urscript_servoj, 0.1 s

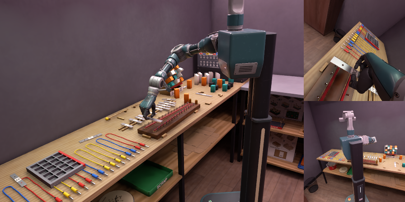R joints 67 53 -99 105 61 -32 13, 495 -94 94, -1 1 -100, 64 77 1, 9, tips 17 30 107, 18 62 108, 6 46 63, -10 43 56, -22 42 51. Torso joints 801. Base. Camera 476 1200 670, 0 -94 -34, -100 2 -6
servoj([1.1765, 0.9173, -1.7216, 1.8329, 1.0594, -0.5532, 0.2279])
rq_move(231)
set_thumb([0.017, 0.030, 0.107])
set_index([0.018, 0.062, 0.108])
set_middle([0.006, 0.046, 0.063])
set_ring([-0.010, 0.043, 0.056])
set_little([-0.022, 0.042, 0.051])
set_torso([0.801])
set_base([0.000, 0.000, 0.0000])

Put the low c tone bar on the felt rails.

servoj([1.1577, 0.8722, -1.7341, 1.8311, 0.9642, -0.5545, 0.3266])
rq_move(255)
set_thumb([0.017, 0.037, 0.103])
set_index([0.019, 0.055, 0.105])
set_middle([0.006, 0.045, 0.063])
set_little([-0.021, 0.041, 0.051])
set_base([0.000, 0.000, -0.0001])
